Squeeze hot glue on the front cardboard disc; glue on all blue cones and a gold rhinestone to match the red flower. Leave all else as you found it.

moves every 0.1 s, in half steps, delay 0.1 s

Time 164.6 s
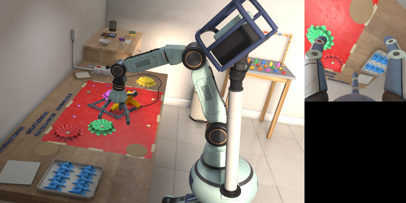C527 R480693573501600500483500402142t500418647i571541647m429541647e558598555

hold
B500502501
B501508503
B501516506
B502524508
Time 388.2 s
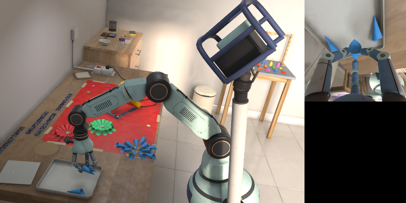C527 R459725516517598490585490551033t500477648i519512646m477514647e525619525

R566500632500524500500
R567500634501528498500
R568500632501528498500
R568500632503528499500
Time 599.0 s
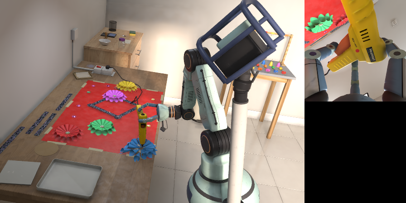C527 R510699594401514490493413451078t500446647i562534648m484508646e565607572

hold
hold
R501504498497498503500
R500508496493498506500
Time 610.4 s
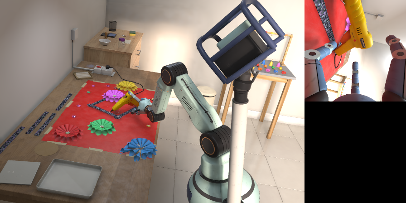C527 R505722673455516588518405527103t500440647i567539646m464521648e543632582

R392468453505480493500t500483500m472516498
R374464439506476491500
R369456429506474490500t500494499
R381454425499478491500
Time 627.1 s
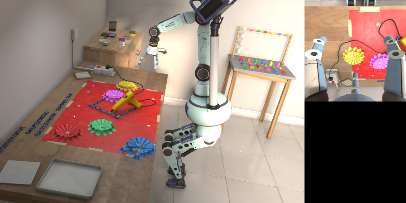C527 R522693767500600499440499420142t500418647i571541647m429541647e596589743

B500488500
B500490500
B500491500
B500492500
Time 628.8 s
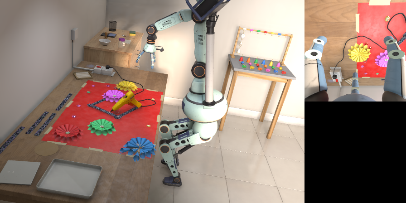C527 R512693779500600500441499419142t500418647i571541647m429541647e586589756

B544482503
B535486502
B520492501
hold
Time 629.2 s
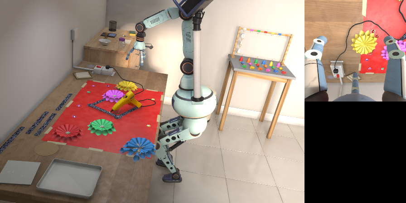C527 R496693787500600499441499419142t500418647i571541647m429541647e571589764

hold
hold
hold
hold
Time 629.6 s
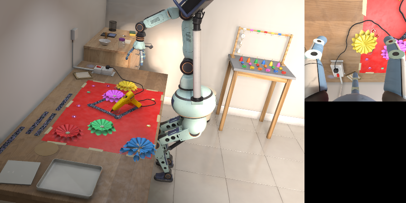C527 R497693786500600499441499419142t500418647i571541647m429541647e571589764

hold
hold
R491502501500504500500
R475504503499514502500
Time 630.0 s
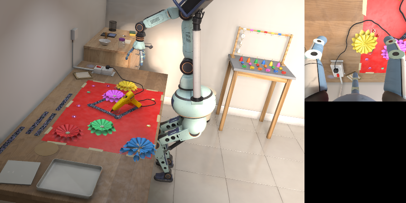C527 R497693787500600499440499420142t500418647i571541647m429541647e571590764

R443510508497536503500
R409514511493560506500
R392520513491580507500
R387520513490592509500
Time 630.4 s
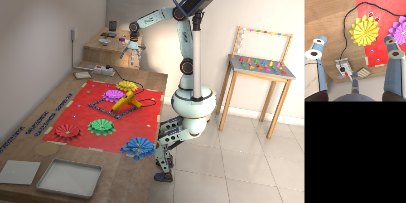C527 R479696789496600496413495451142t500418647i571541647m429541647e557594768

R392518513487596510500
R396518512484598509500
R400520514482596508500
R400522514480598507500
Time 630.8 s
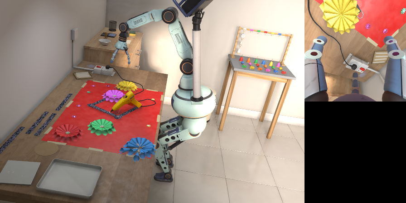C527 R456700791487599492403489522142t500418647i571541647m429541647e541603773

R405528512477596504500
R409536513475594503500
R415544514477586504500
R422548512478580502500
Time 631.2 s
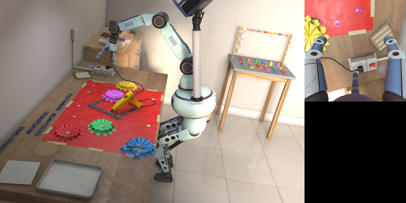C527 R436708794479597487441497580142t500418647i571541647m429541647e527615778

R428552512478572502500
R434552510478562502500
R438550510480554501500
R442546509485544500500
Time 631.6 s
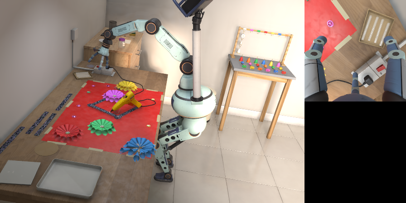C527 R421720797473595484486512598142t500418646i571541647m429541647e516629782

R461530506491528501500
R480516503495514502500
R493506501497506501500
hold
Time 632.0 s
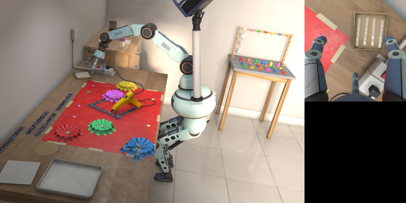C527 R415724797470594483500517598142t500418647i571541647m429541647e512635783

hold
hold
Rt500497499i502500499m494503497
Rt500509504i494496503
Rt500509504m494503497
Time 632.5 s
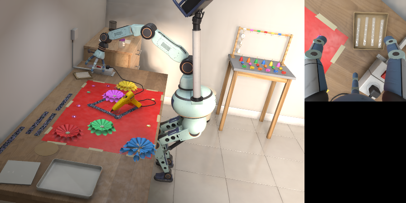C527 R415724797470594483500517598142t500418647i571541647m426543645e512635783

Rm494503496
Rt500509503i494496502m494503496
Rt500509502i494496502m494503496
Rt500509502i494496502m494504496
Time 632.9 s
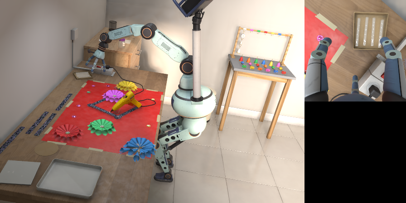C527 R415724797470594483500517598140t500431652i563536650m419546641e512635783

Rt500509502i493497502m494504496
Rt500509502i493497502m495504496
Rt500509502i493497502m494503496
Rt500509501i494496501m495503496
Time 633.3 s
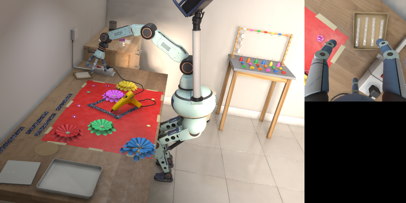C527 R415724797470594483500517598133t500442654i556532652m413551637e512635783

Rt500509501i494496501
R498498499t500513501i491494501
R494494500502498501500t500513500i491495501
R489488500504490501500t500512500i491495501
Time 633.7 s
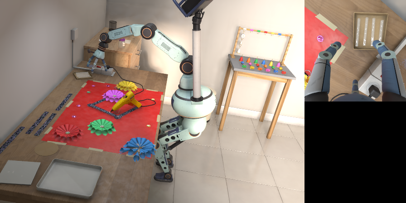C527 R415723797470594484499517599119t500455655i547527654m409552634e512635783

R484482502514460508500t500508499i491495500
R481480503525426514500t500507499i491495500
R480482501529412518500t500505499i491495500
R480484501529408518500t500505499i491495499
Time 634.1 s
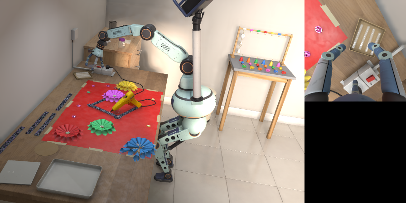C527 R411720798469594484454500589106t500465654i537521654m409552634e511637783

R480488503532408517500t500504499i491495499
R481494503532408517500t500504499i491495499
R481496503532408517500t500504499i492496499
R480500503534408518500t500504498i494497498
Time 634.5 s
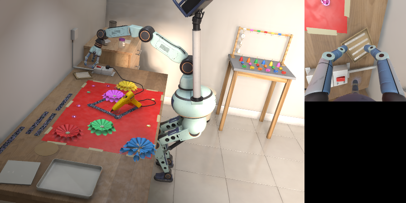C527 R407717798468593484410475535095t500470653i527516653m409553634e509642784

R480504503534408518500t500504498
R480504501535408516500t500504498i498498499
R482506502535408516500t500505498i497498499
R480510501534408518500t500505497i497498498
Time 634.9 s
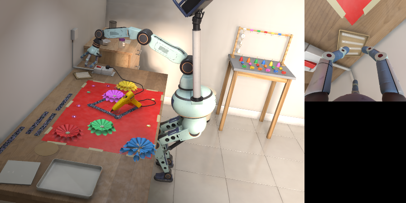C527 R402719799467593485415464461088t500475650i523513651m409553634e506648784

R481512503533410515500t500504497
R482516502535408516500t500504497
R485522500536408517500i498499498
R489530500535414516500i498499498
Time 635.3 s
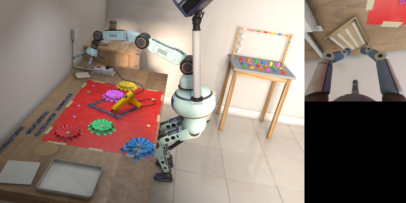C527 R399722799466593486466474410082t500480647i520512649m409553634e504655785

R493548501520446510500i497498498
R497562501507480503500
R499550502i498499499
R500526500
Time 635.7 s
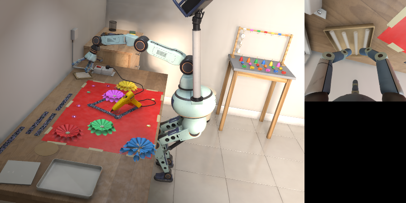C527 R398733799466593486490482402080t500481647i517510647m409553634e502661785

R500510500
hold
hold
Rt500502500i498499500
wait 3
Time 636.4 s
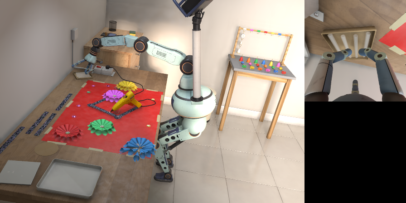C527 R398734799465593486490482402077t500483646i515509647m409553634e502661785

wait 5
R501506498500498500500
R501512496499496502500
R501518496499496502500
R501522498500496500500
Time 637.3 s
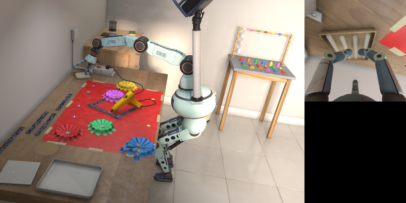C527 R398736799465592485492481402077t500483646i515509647m409553634e502661785

R500520500500496500500
R500514500500498500500
hold
hold
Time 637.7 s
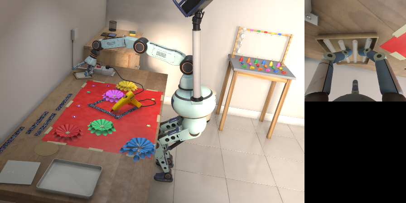C527 R398740799465593485494481402077t500483646i515509647m409553634e502663785

hold
hold
R500502500
R500504500
R500504500i501500500
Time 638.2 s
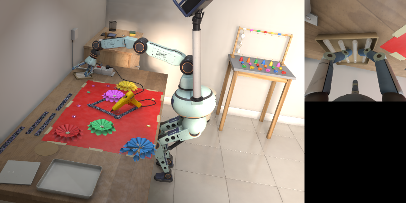C527 R398740799465593485494481402076t500483646i514508647m409553634e502664785

R500504500
R500500500i503501500
Ri505502501
Ri506502501
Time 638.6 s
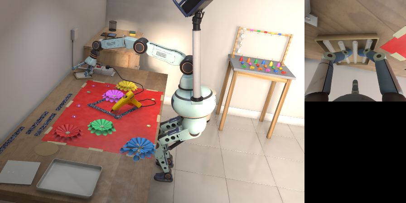C527 R398740799466593485494481402076t500483646i515508646m409553634e502664785

Ri503501501
Ri501501501
Ri498500501
Rt500505501i500501501
R501500498t500510496i499500500
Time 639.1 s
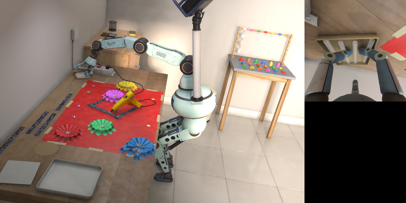C527 R398740799465593485494481402077t500483647i516509647m409553634e502664785

Rt500511495i492495496
Rt500512494
Rt500509496i493496497
Rt500508497
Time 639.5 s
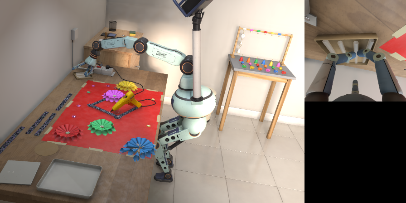C527 R398740799465593485494481402066t500495642i511508645m409553634e502663785

Rt500507498
Rt500507498
Rt500507498
Rt500508496
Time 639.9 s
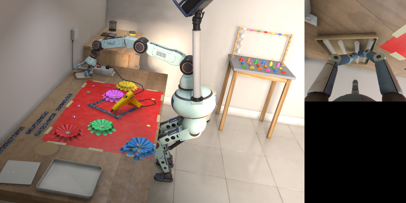C527 R398740799465593485494481402064t500502641i511508646m409553634e502663785

Rt500510494
Rt500507495
Rt500504496
Ri497496498
R500494500
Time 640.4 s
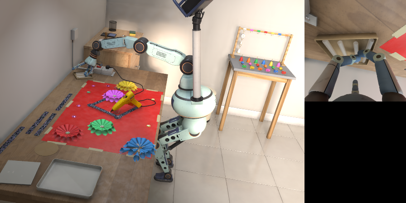C527 R398740799465593485494481402068t500507637i511508646m409553634e502663785

R500486500
R499486497501496498500t500501499
R500490496501490498500t500501499
R500496496
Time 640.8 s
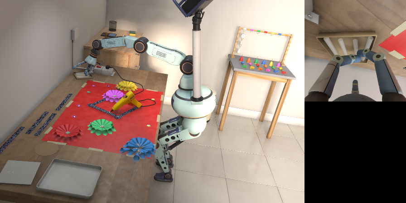C527 R398738798467593484496482402068t500508636i511507645m409553634e502664785

Rt500501499
hold
Rt500501499
Rt500496502i499499500
Rt500497501i502501501
Ri503502501
